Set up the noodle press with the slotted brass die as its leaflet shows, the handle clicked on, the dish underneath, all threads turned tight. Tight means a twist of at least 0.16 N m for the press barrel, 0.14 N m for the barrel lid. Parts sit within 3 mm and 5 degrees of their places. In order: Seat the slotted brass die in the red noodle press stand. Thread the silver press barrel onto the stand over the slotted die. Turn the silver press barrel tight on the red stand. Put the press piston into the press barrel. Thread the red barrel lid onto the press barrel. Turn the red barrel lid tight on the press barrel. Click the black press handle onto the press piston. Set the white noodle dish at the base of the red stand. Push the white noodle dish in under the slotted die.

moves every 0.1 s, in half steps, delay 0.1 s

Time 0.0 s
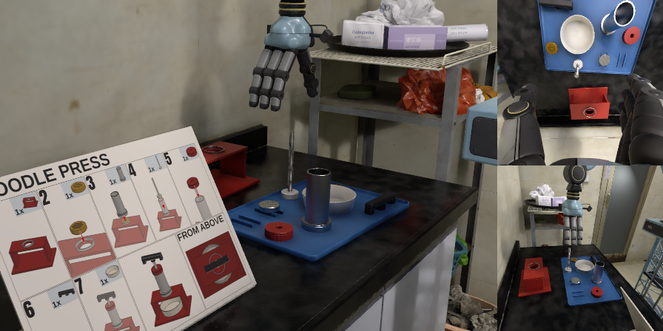C517 R525568615501600500435500424152t500408676i530590678m500590678r470590678e596421571

hold
Ri500503499r500503499
Ri500513494r500513494
Ri500520490r500520490
Ri500528482r500528482
Ri500522485r500522485
Ri500515489r500515489
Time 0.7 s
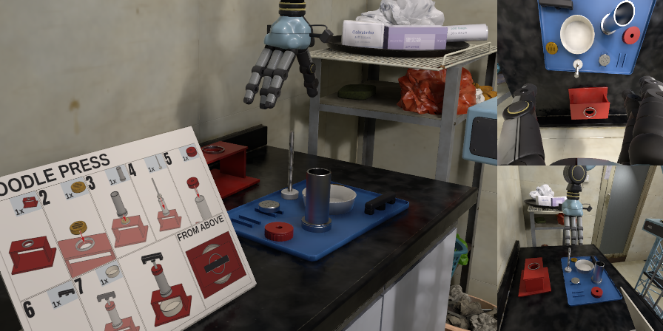C517 R525568615501600500435500424152t500407676i530613666m500590678r470613666e596421571

Ri500508494r500508494
hold
hold
R502486501500506500500t500504500m500497500
R504468501500516500500t500507500m500493500
R511452504500524500500t500510500m500490500
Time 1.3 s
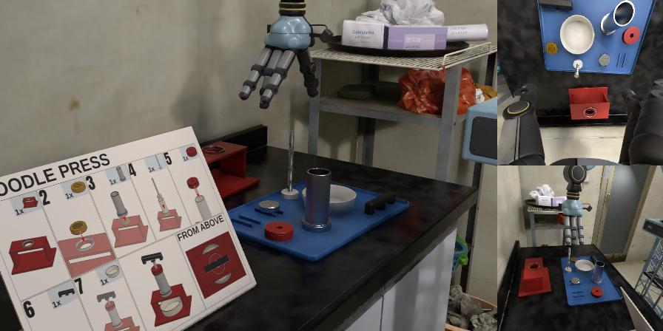C517 R525567616501600500433500426152t500409676i530624658m500588678r470624658e597419569

R520448508500528500500t500511500m500489500
R533458514500530500500t500510499m500489499
R545478518500532500500t500508499m500489499
R550500520500532500500t500506499m500490499
R550518520500532500500t500506500m500490500
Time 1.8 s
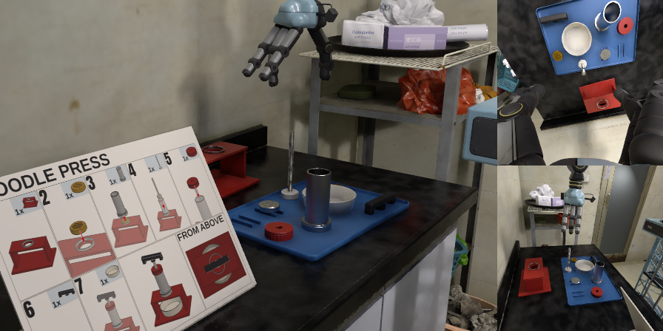C517 R533557619500600500415500447124t500424676i530624658m500571678r470624658e603414563

R548532521500532500500t500507500m500489500
R545542518500532500500t500508500m500488500
R541548517500532500500t500509500m500488500
R538554514500530500500t500509500m500488500
R532556512500530500500t500509500m500488500
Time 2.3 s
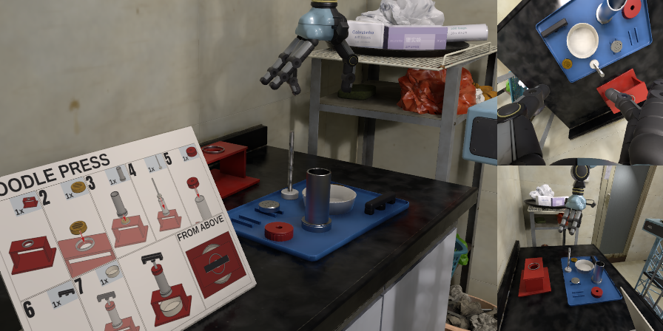C517 R545567623500600500403500474098t500433676i530624658m500555678r470624658e602416567

R528558511501532498500t500509500m500488500
R526560510501532498500t500509500m500495500
R522562509500532500500t500509500m500495500
R520562508500532500500t500509500
R517562507502530501500t500509500
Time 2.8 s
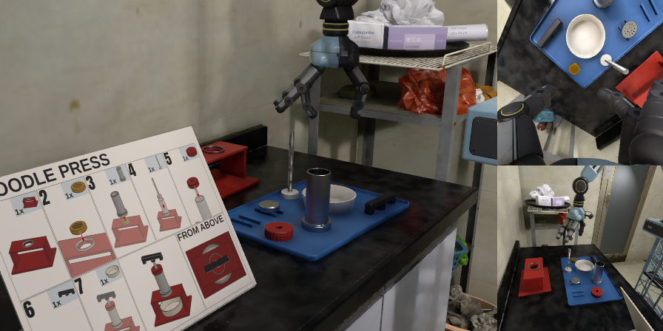C517 R552583626500600499400500503074t500445676i530624658m500543678r470624658e597423574

R515564505502530501500t500511500
R513564504500532500500t500504499i500500499m500492499r500500499
R513564504500532500500t500514498i500498502m500475495r500498502
R511564504502532501500t500501500i500501498m500500501r500501498
R508564502502530501500t500504500m500501501
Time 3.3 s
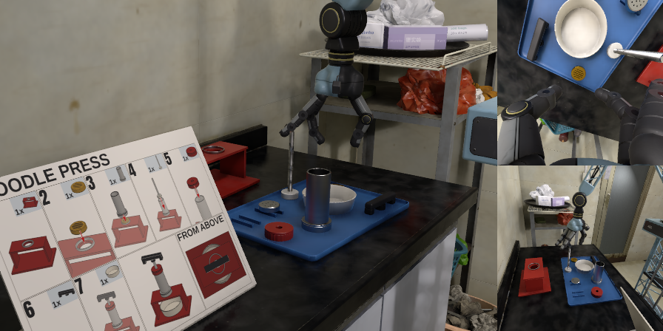C517 R555598628501600499404501529055t500455675i530621660m500534677r470621660e590430580

R506562502500528500500t500498501i500505496m500514503r500505496
R504556501500526500500
R504548501500524500500m500505500
R502536501502518501500i500502498r500502498
R500526500502512501500
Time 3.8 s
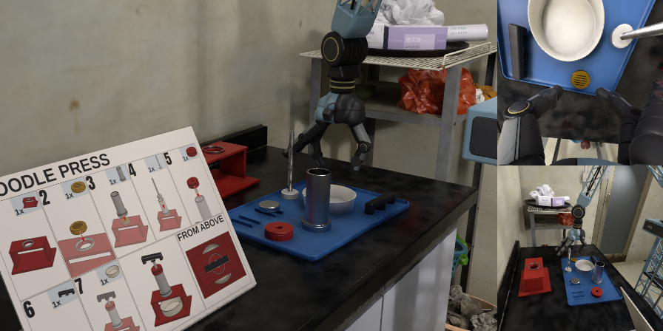C517 R557614628501600499415501553059t500457676i530624657m500540678r470624657e583441587

R501514498500506500500
hold
R500500500
hold
hold
R499514498
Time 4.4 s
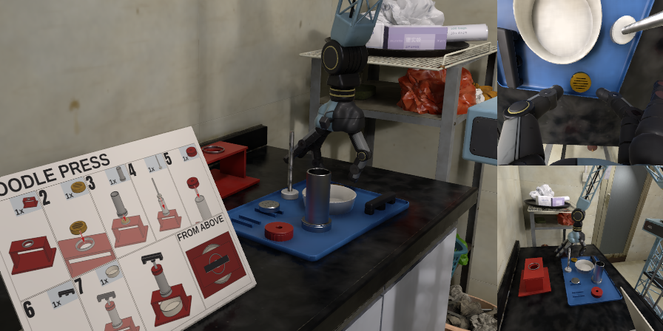C517 R557618628500600500418501558060t500457676i530625657m500540678r470625657e581443588

R495534494
R494544494
R497540497
R501526498
hold
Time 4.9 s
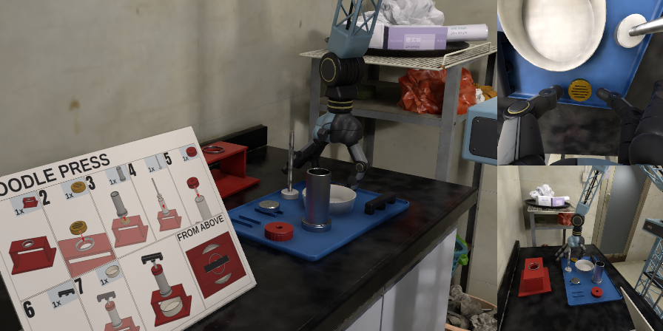C517 R556625627501600499418501558060t500457676i530625657m500540678r470625657e578449591

hold
Rt500502500m500498501
Rt500506500m500495501
Rt500509500m500491500
Rt500512500m500488500
Rt500512500m500488500
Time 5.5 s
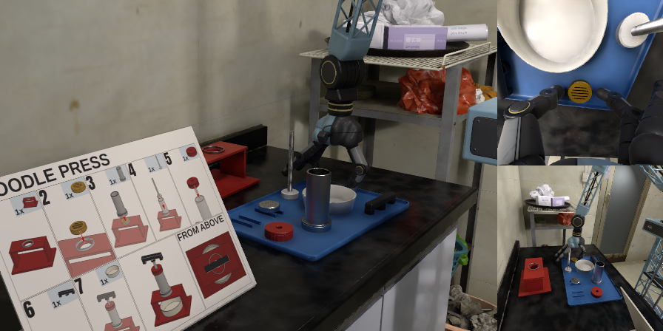C517 R556626627500600500418501558053t500460676i530625657m500536678r470625657e578450591

Rt500512500m500489500
R499508502t500503499i500499501m500496499r500499501
Rt500507497i500494505m500488496r500494505
Rt500512496i500493506m500480493r500493506
Rt500514496i500493506m500479493r500493506
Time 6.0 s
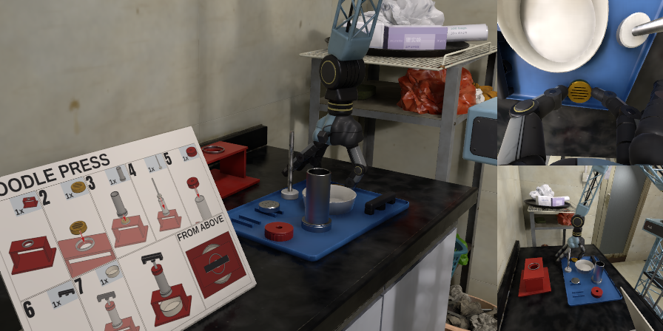C517 R556626627501600499418501558040t500466676i530622659m500529677r470622659e578450591

R500500500t500515497i500492506r500492506
R498480501502492501500t500515496i500492506m500480494r500492506
R493452502502484501500i500492506r500492506
R480428502501474502500i500492505r500492505
R470422501500466500500i500492505m500479493r500492505
